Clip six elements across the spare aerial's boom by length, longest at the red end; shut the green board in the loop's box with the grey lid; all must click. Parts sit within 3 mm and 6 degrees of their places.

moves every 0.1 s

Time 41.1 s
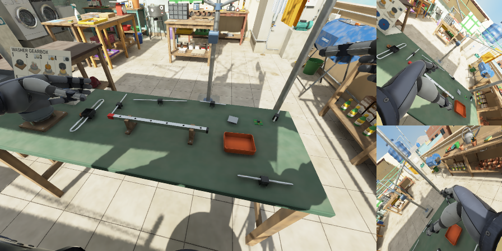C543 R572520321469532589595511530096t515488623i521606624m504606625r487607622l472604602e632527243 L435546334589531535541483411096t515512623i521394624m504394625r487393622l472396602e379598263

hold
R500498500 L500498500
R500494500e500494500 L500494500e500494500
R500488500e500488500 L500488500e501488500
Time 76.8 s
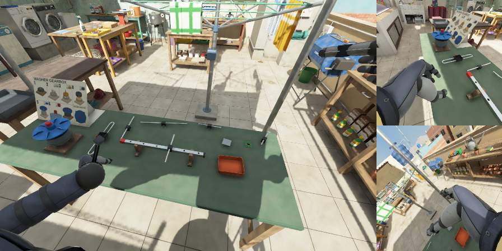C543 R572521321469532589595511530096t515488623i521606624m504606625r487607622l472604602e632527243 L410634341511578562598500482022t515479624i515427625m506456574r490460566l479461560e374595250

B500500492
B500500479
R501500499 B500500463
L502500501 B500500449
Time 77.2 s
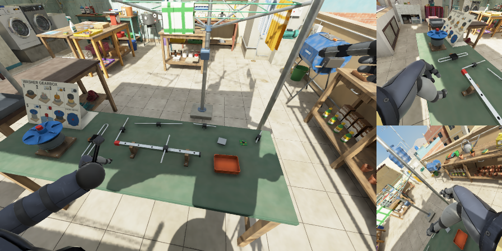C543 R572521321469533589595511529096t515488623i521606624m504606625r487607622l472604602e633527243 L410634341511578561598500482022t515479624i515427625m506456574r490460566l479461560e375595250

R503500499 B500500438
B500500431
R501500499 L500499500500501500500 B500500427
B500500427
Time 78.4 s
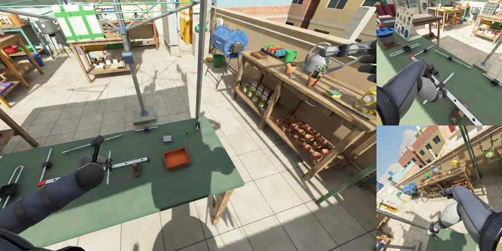C543 R572520321469532589595511530096t515488623i521606624m504606625r487607622l472604602e632527244 L410634342511578562598500482022t515479624i515427625m506456574r490460566l479461560e374595251

B537500501
B548500500
B557500500
B561500500
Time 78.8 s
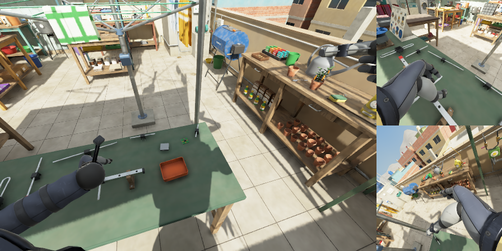C543 R572521321469532589595511529096t515488623i521606624m504606625r487607622l472604602e632527243 L410634341511578561598500482022t515479624i515427625m506456574r490460566l479461560e374595250

R500500500 B560500500
B555500500
B547500500
B536500500
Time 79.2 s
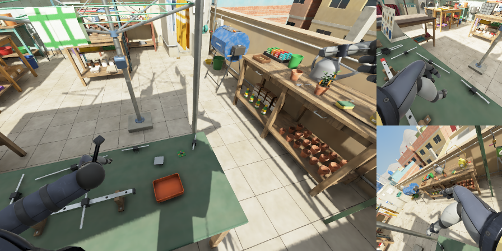C543 R572521321469533589595511530096t515488623i521606624m504606625r487607622l472604602e632527242 L410634341511578561598500482022t515479624i515427625m506456574r490460566l479461560e374595249

B522500500
B508500504
B500500516
B499500534
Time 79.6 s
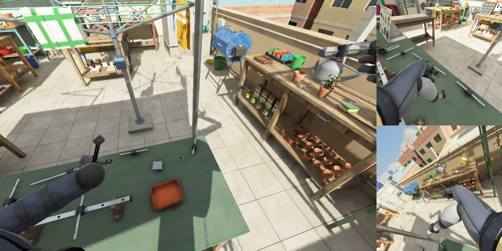C543 R572521321469533589595511530096t515488623i521606624m504606625r487607622l472604602e632527242 L410634341511578561598500482022t515479624i515427625m506456574r490460566l479461560e374595249

R497499498 L498499498 B500500550
R498501505 B500500557
L499502503 B500500553
B500500541
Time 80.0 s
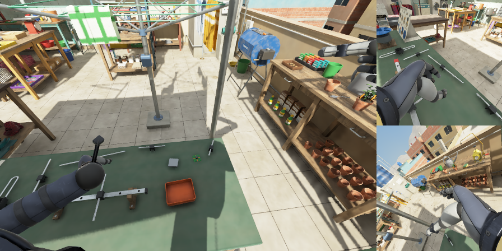C543 R571521321469533589595511530096t515488623i521606624m504606625r487607622l472604602e632527242 L410634341511578561598500482022t515479624i515427625m506456574r490460566l479461560e374594249

B500500522
L502498498
R503500498
hold
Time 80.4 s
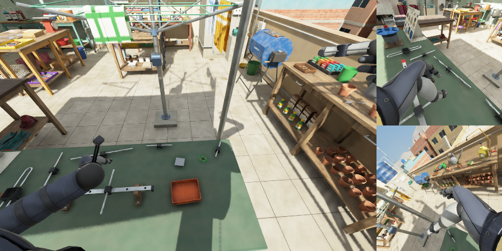C543 R572521321469532589595511529096t515488623i521606624m504606625r487607622l472604602e632527244 L410634341511578562598500482022t515479624i515427625m506456574r490460566l479461560e374595250

hold
hold
hold
hold
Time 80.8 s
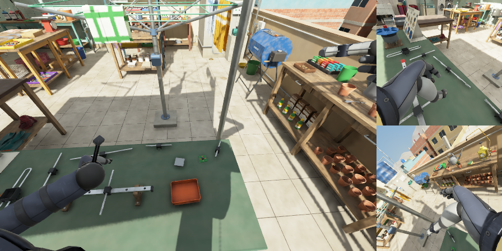C543 R572521321469532589595511530096t515488623i521606624m504606625r487607622l472604602e632527243 L410634341511578561598500482022t515479624i515427625m506456574r490460566l479461560e374595250

hold
hold
hold
L497487500t500507500i500493500
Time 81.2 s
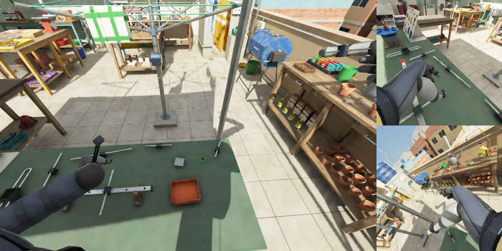C543 R572521321469532589595511530096t515488623i521606624m504606625r487607622l472604602e632527243 L410634341511578561598500482022t515479624i515427625m506456574r490460566l479461560e374595249

L492474500500499500500t500515500i500486500
L481466500500498500500
L471465500500497500500
L461470499501497500500
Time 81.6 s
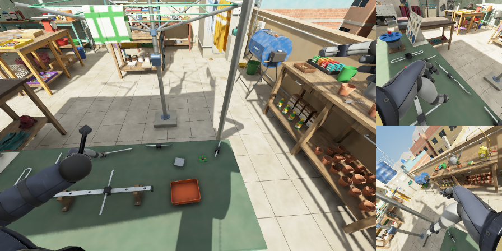C543 R572521321469532589595511530096t515488623i521606624m504606625r487607622l472604602e632527243 L402621341509578562599500485043t515493624i515413625m506456574r490460566l479461560e370587247

L455477498501496500500e499495471
L450483497501495500500e503501470
L449487496501495500500e505504472
L449493494501495500500e507506474
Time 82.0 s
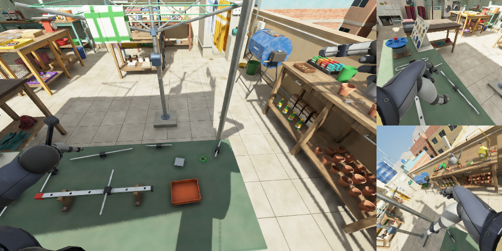C543 R572521321469532589595511530096t515488623i521606624m504606625r487607622l472604602e632527243 L382613340506578563600500491044t515494624i515413625m506456574r490460566l479461560e371587235

L449496492501495501500e507505477
L449499491501495501500e507504479
L450502489501495500500e508505482
L450505488500495500500e512515485
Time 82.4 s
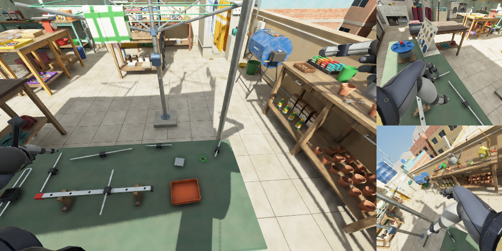C543 R572521321469532589595511530096t515488623i521606624m504606625r487607622l472604602e632527243 L360613336502577564600500497044t515494624i515413625m506456574r490460566l479461560e374589226

L450507487500496500500
L451509486501496500500
L452512484501496501500
L454515482501495501500e504501491
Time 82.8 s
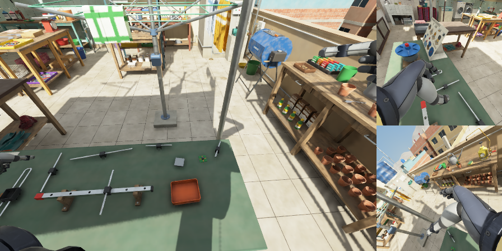C543 R572521321469532589595511530096t515488623i521606624m504606625r487607622l472604602e632527243 L339617330498577564600500503044t515494624i515413625m506456574r490460566l479461560e378593221

L455518481501495500500e502499493
L457520481500496500500e502500495
L459523481500496501500e502502497
L461527481501496501500e502503499
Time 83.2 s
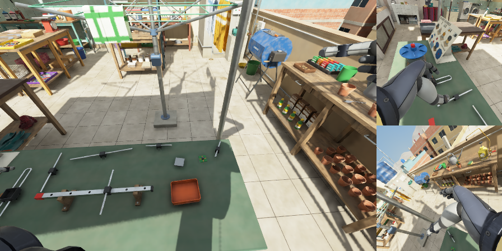C543 R572521321469532589595511530096t515488623i521606624m504606625r487607622l472604602e632527243 L320625322494576564600500509044t515494624i515413625m506456574r490460566l479461560e379593219

L463532481501497500500
L467536482500497500500
L471539483500497500500
L477543486500497500500
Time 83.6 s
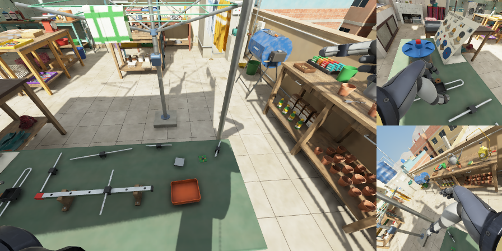C543 R572521321469532589595511530096t515488623i521606624m504606625r487607622l472604602e632527243 L306640314492576565599500513044t515494624i515413625m506456574r490460566l479461560e380595220

L483545489e504513513
L489542493500499501500e504513514
L494535496500499501500e505513513
L498525498
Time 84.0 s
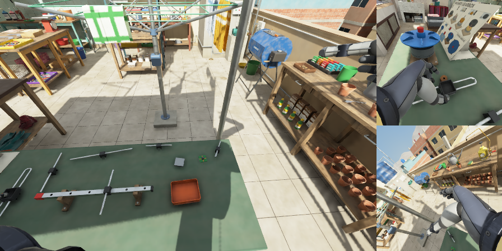C543 R572521321469532589595511530096t515488623i521606624m504606625r487607622l472604602e632527243 L300658311490576565599500515044t515494624i515413625m506456574r490460566l479461560e381600226

L500515499
L500507499
hold
hold
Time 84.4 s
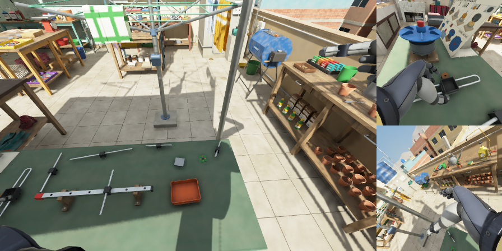C543 R572521321469532589595511530096t515488623i521606624m504606625r487607622l472604602e632527243 L300662310490576564599500515044t515494624i515413625m506456574r490460566l479461560e382602228

hold
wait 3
L498508512
L497516522501499500500t500495500i500506500
L497517523t500487500i500513500
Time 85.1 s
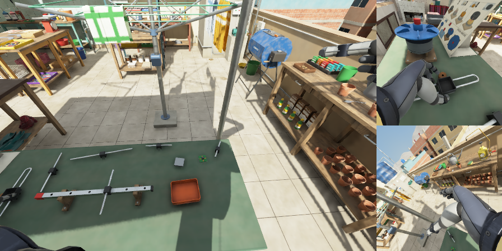C543 R572521321469532589595511530096t515488623i521606624m504606625r487607622l472604602e632527243 L299665315490575565599500516043t515493624i515414625m506456574r490460566l479461560e382604234

L498514516i500513500
L498507508t500497500i500503500
Lt500488499i501512499m500500498r500500499l500499498
Lt501475495i502524495m500500497r500500497l501500497
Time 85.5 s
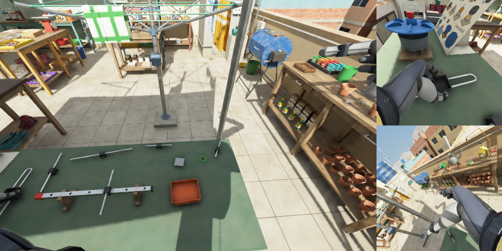C543 R572521321469532589595511530096t515488623i521606624m504606625r487607622l472604602e632527243 L298669319489575565599500516030t515485624i515423625m506456574r490460565l478461559e382606240

Lt503467492i504531491m500500497l501500497
Lt503468491m500500497r500500497l501499497
Lt503465490i504534489m500500497r500500497l501499498
Lt503466490m500500497l500500498
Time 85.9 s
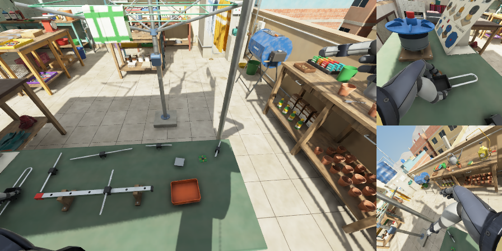C543 R572521321469532589595511530096t515488623i521606624m504606625r487607622l472604602e632527243 L298669319489575565599500516027t515483624i515424625m506456570r490460562l479460555e383606240

L501499500t503468491i504532490m500500497r500500497l500500498
L501496500t502471493i505528493m500500497l500500498
L501490500t501476494i504524494m500500497r500499497l500499498
L503479501t501479496i502521496m500500497l500499498
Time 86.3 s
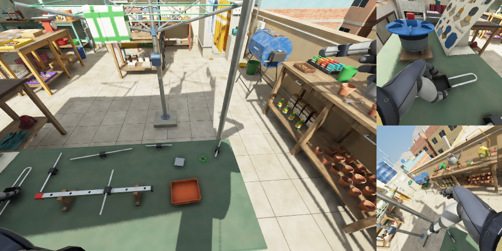C543 R572521321469532589595511530096t515488623i521606624m504606625r487607622l472604602e632527243 L299667319489575565599500516028t515483624i515424625m506456566r490460559l479460553e383606238

L508470501t501481496i502519496m500500497e495490481
L517462503500501500500t501482497i502518497m500499498r499499499l500499499e496490477
L525458506t501483497i502518497m500499498r499499499l500499499
L534461507500501499500t501481497i502520496
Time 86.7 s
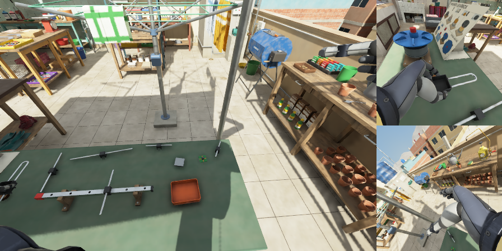C543 R572521321469532589595511529096t515488623i521606624m504606625r487607622l472604602e632527243 L305652321490575565599500516029t515483624i515424626m506455563r490458557l478459551e382603229

L541467507500502500500t502479496i503522495r500499499
L545473507500502500500t502478496e510504482
L548478505r500499499e510505484
L550483503500502499500t502477495e512507485
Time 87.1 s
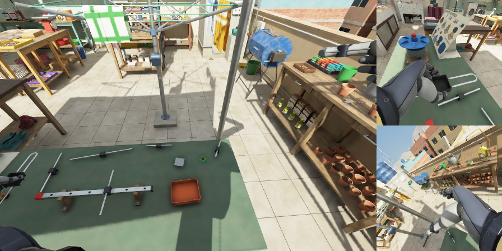C543 R572521321469532589595511529096t515488623i521606624m504606625r487607622l472604602e632527243 L323640323491576565599500514029t515483624i516424626m506455562r490457556l478458551e386605222

L552487501i502523494e515509486
L553491499500502500500e516510487
L554495497501502500500t502476495i502524494e518511486
L553500494501503499500e520511486
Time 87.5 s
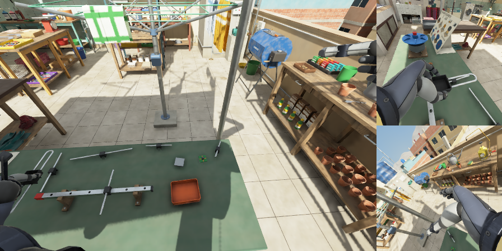C543 R572521321469533589595511529096t515488623i521606624m504606625r487607622l472604602e632527243 L346636322492575565599500512029t515483624i515425625m506455562r490457556l478458551e393609216

L553504492500503499500e522511485
L551511489e526511484
L548516488500502500500t502477495i503522495e528511484
L538521489e526509485
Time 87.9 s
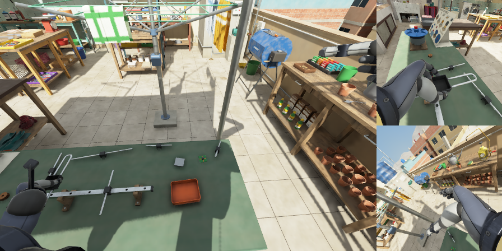C543 R572521321469532589595511529096t515488623i521606624m504606625r487607622l472604602e632527243 L367640318494575565600500509029t515483624i514425625m506455562r490457556l478458551e404614209

L526523492
L514519496
L506514498500501499500
L501507499
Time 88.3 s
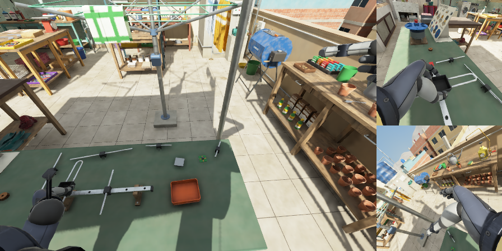C543 R572521321469532589595511530096t515488623i521606624m504606625r487607622l472604602e632527243 L375647316495575566600500508029t515483624i514425625m506455562r490457556l478458551e411616206

hold
L500500500
L500500500
hold
hold
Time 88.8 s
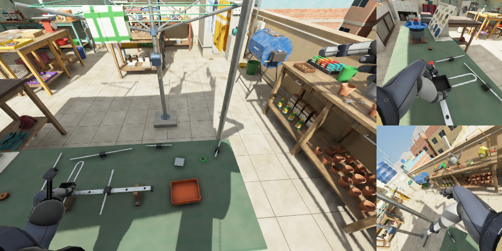C543 R572521321469532589595511530096t515488623i521606624m504606625r487607622l472604602e632527243 L375648316495575565600499508029t515483624i514425625m506455562r490457556l478458551e411616206

L499503500501500501500
L498505500
L499506499501500500500
L500506500
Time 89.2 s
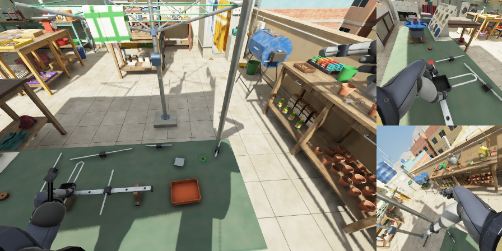C543 R572521321469532589595511530096t515488623i521606624m504606625r487607622l472604602e632527243 L374650316495575566600500508029t515483624i514425625m506455562r490457556l478458551e412617206

L500506500
L500504500
L500502500
hold
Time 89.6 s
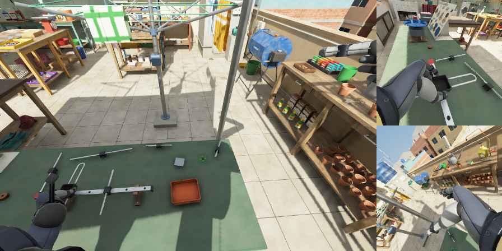C543 R572521321469532589595511530096t515488623i521606624m504606625r487607622l472604602e632527243 L374652316495575566600500508029t515483624i514425625m506455562r490457556l478458551e413617206

hold
L500502499
L500504499
L500505500
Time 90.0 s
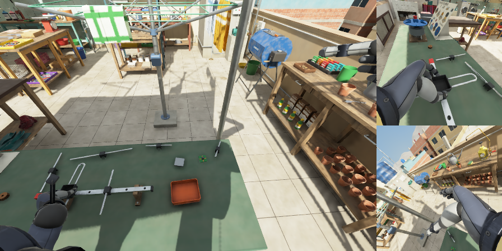C543 R572521321469532589595511530096t515488623i521606624m504606625r487607622l472604602e632527243 L374653316495575566600500508029t515483624i514425625m506455562r490457556l478458551e413617206

L500504500
hold
hold
L500502500500500500500
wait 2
